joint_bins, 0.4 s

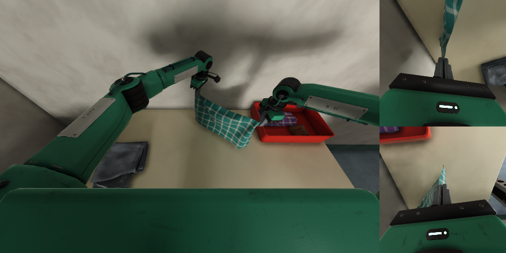R joints 88 66 -102 112 -96 78 132, 518 -362 295, 0 0 -100, -100 -9 0, 2. L joints 79 -4 -83 44 72 -89 -77, 740 -47 292, 5 8 -100, -82 57 0, 2. Torso joints 835. Base. Head 0 54. Camera 130 -3 815, 58 0 -82, 0 -100 0

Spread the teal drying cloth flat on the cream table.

116 128 123 145 109 119 148 4 116 152 126 172 122 134 148 7 128 128 128 128 128 128
